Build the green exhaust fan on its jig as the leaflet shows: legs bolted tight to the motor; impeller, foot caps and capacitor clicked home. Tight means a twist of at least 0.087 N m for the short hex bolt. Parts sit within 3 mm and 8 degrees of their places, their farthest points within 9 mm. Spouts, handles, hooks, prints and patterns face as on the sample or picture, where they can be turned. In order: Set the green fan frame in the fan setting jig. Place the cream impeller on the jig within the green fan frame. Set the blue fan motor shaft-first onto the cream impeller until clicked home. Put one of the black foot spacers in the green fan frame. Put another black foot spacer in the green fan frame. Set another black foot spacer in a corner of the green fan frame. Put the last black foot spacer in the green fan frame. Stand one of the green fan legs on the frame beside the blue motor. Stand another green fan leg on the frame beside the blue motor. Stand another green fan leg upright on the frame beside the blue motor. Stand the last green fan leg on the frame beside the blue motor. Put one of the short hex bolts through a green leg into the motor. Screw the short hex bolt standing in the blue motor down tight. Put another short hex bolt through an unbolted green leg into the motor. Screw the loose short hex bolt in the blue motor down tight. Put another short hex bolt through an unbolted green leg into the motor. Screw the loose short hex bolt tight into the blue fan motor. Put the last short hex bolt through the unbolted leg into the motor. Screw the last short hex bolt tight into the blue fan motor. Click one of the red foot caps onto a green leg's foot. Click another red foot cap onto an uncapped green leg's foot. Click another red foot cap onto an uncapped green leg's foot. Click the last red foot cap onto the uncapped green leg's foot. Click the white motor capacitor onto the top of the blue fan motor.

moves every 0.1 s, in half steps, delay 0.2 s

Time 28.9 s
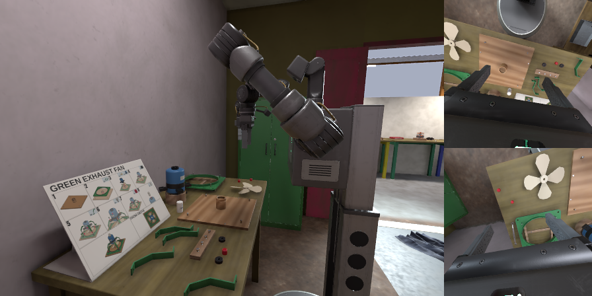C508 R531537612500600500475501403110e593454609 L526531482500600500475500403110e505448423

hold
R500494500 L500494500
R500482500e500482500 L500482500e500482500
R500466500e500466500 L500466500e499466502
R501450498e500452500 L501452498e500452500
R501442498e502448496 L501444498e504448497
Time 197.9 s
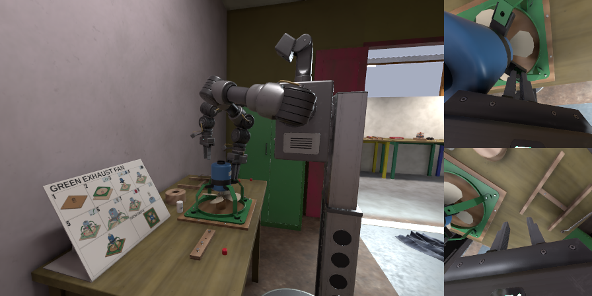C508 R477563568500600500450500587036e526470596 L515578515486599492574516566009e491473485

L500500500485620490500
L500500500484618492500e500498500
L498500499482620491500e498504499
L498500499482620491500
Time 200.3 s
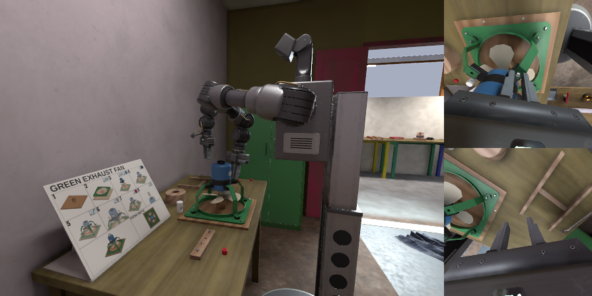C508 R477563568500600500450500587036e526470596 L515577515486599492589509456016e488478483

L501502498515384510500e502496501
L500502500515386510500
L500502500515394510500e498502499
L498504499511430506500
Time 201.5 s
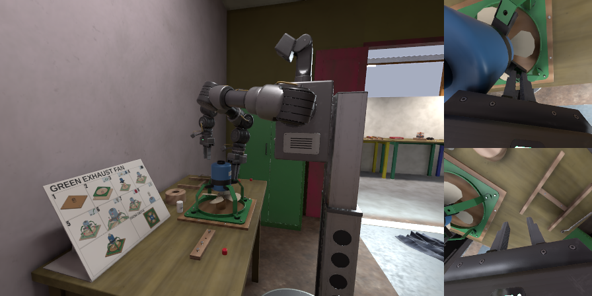C508 R477563569500600500450500587036e526470596 L515578515487599492564515576009e488479483

hold
L500500500495544497500
L500500500488588494500
L500500500484614492500
L498500499484616492500
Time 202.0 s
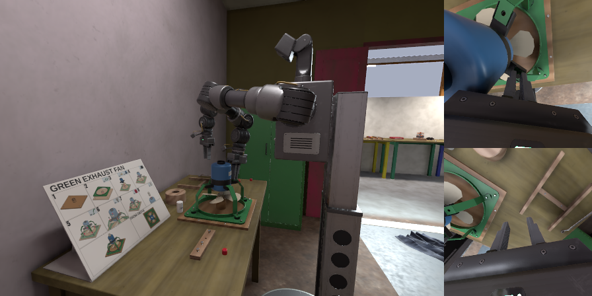C508 R477563569500600500450500587036e526470596 L515578515487599492571515569009e488478483

L498500499484614492500
L498500499484612492500e500494500
L498500499484614492500
L498500499485616490500
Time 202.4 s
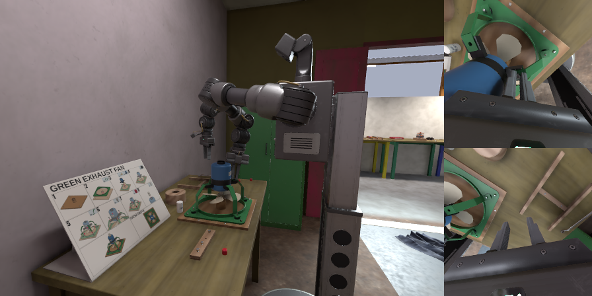C508 R477563568500600500450500587036e526470596 L515578515486599492599513497009e490475484

L498500499484614492500e502498501
L498500499484610492500e495506497
L500500500504468502500e500498500
L502500501
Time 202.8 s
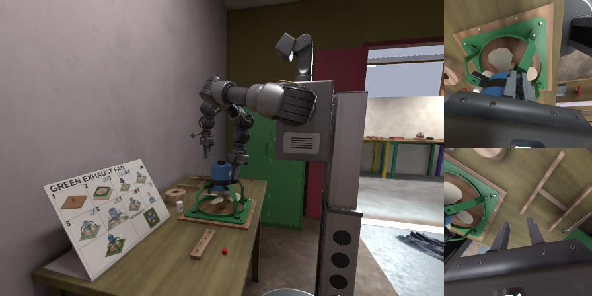C508 R477563568500600500450500587036e526470596 L515578515486599492568504427010e490474484

L502500501509440505500
hold
hold
L500500500500502500495
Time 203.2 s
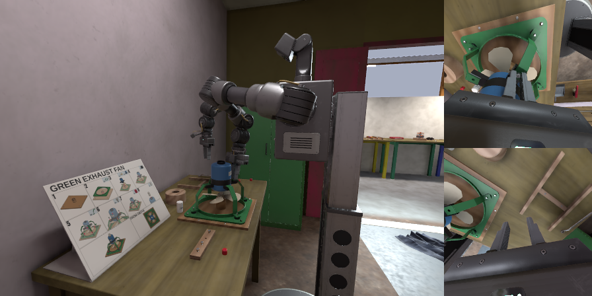C508 R477563568500600500450500587036e526470596 L515578515487599492577505437009e490473484

L502500501500502500495
L502500501500500500495
hold
L500500500500506500500
L500500500498520499500
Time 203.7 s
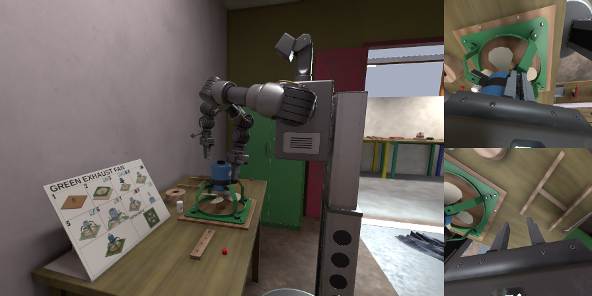C508 R477563568500600500450500587036e526470596 L515578515486599492577505437009e490473484

L500500500496526498500e495506497
L502500501496518498500
hold
hold
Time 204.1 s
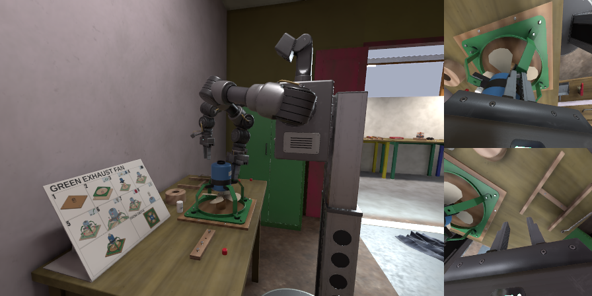C508 R477563568500600500450500587036e526470596 L515578515486599493572505431009e490474484

hold
L502500501500502500510
L502500501500502500508
hold
hold
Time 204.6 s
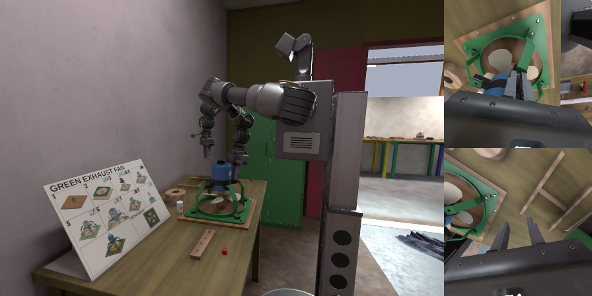C508 R477563568500600500450500587036e526470596 L515578515486599492569504428009e490474484

hold
hold
R511492506500508500500 L500482500
R524482515500516500500 L504462502500496500500
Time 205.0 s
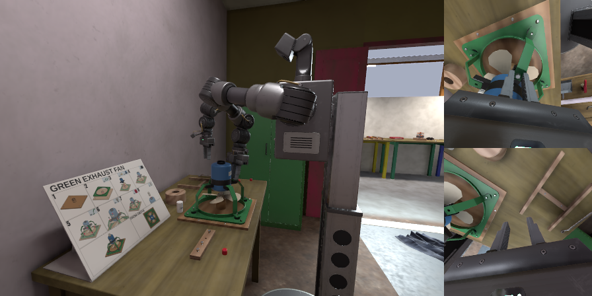C508 R477563569500600500450500587036e526470596 L515578515486599492569504427017e490474484

R537470524500524500500 L511428506500486500500
R545462530500530500500 L515404506500474500507
R550458533500534500500 L513392500498464499500
R551460531500534500500e551468536 L505398487498460499500e506422467
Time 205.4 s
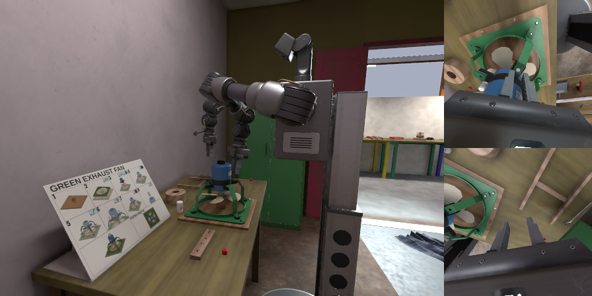C508 R482559572500600500461500592036e529468600 L516568515487599492573504432017e491469483

R550460533500534500500e552458529 L487422464499458497500e495426453
R550460533500536500500e554462530 L471448440501458498500e473446434
R550460530501534498500 L457480414499458497500
R548462529499532497500e552472525 L446500400498460499500
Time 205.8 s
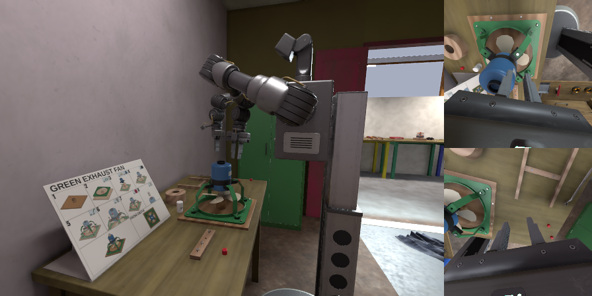C508 R491552578499600500481500598036e540462608 L517551513490599488587503451024e491454477

R536468526498526499500e546466515 L440512394498460499500
R527478518500520500500 L442518395498460499500
R516488508 L442526395498460499500
L443534398498460499500
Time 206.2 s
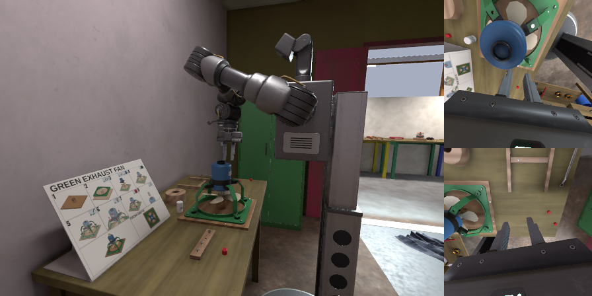C508 R500544584500600500503500600036e550456613 L507549495494599486597502477024e480452459

L443540401500460500500e453532395
L444546403500462500500e461536394
L448552405500460500500e467544395
L455560409498460499500e471554399
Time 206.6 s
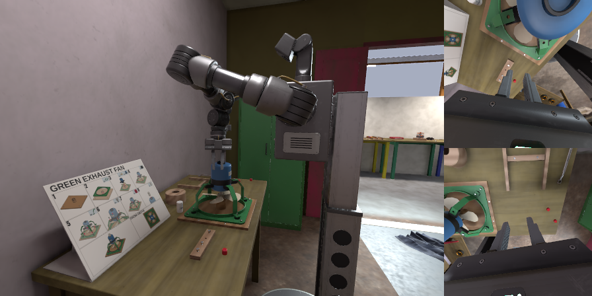C508 R502543585500600500507500600036e553454613 L495556474499599485600502505024e469458438

L464572423498460499500e475562413
L473584434500458500500e482574430
L486598452500458500500
L497608467500458500500
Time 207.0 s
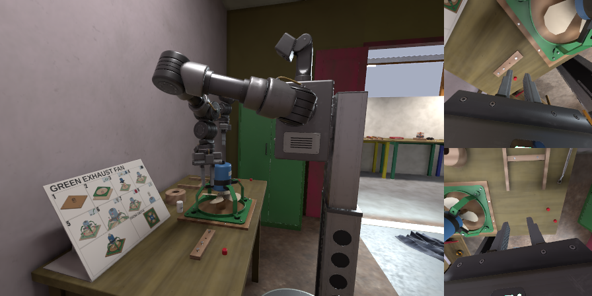C508 R502543585500600500507500600036e552454613 L486568456504599485595501532024e463468418

L508614480500460500500
L513612484500462500500
L513592489500470500500
L508564493502480501500
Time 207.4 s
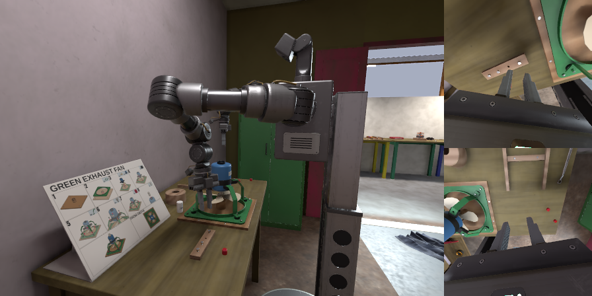C508 R502543585500600500507500600036e552454613 L485592448509599487579500561024e460487410

L504532497
hold
L499500502500500500500
hold
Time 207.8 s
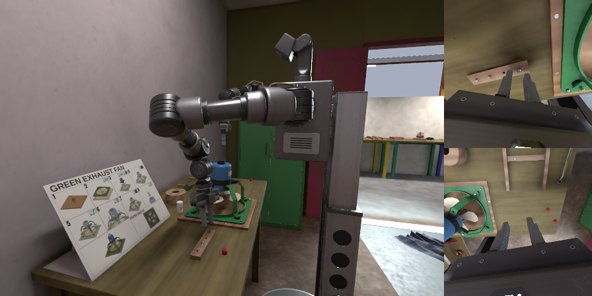C508 R502543585500600500507500600036e552454613 L486603447511599489571500570024e460500408

hold
L504510500
L506520501
L507528499
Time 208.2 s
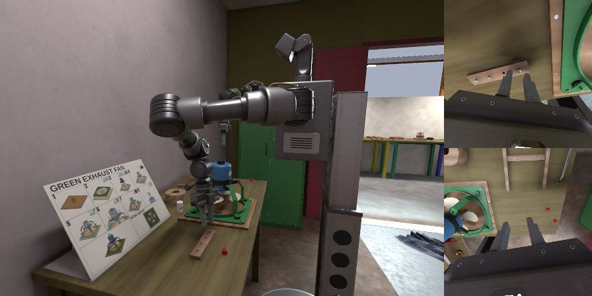C508 R502543585500600500507500600036e552454613 L486603447511599489571500570024e460500408

L505530498
L504524497
L502516496
hold
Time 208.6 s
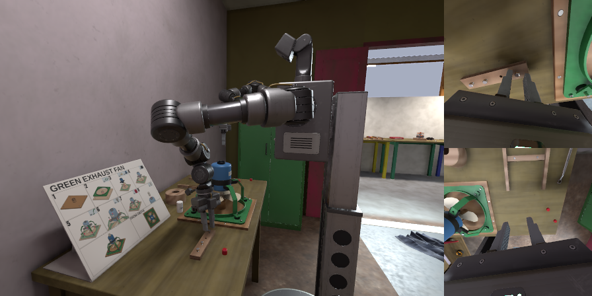C508 R502543585500600500507500600036e552454613 L487609447511599489571500570024e461504409

hold
hold
L500500500500498500485
hold
L500500500500500500500
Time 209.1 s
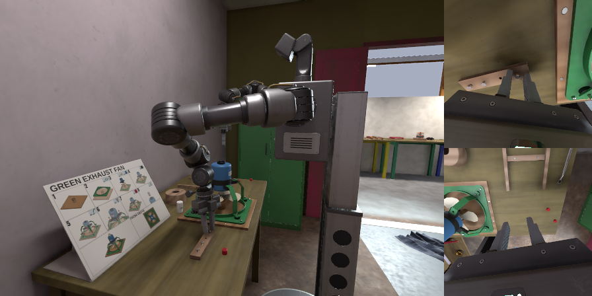C508 R502543585500600500507500600036e552454613 L488610447511599489571500570024e461506409

hold
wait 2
L500500500500500500497
hold
hold
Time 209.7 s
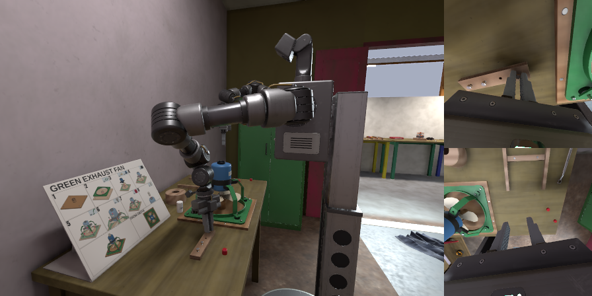C508 R502543585500600500507500600036e552454613 L487610447511599489571500570010e461506409

L500484500
L500466500
L500434500502500501500
L500412500504502502500
L499392502505502503500
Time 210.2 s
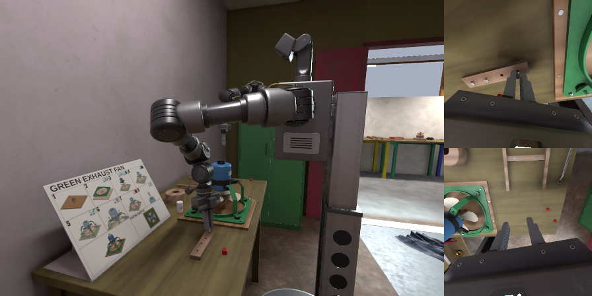C508 R502543585500600500507500600036e552454613 L487607447511599489571500570010e461503409

L499388502506502501500
L500386500506502501500e509402473
L497386501504502500500e514402473
L496386507504504502500e517406480
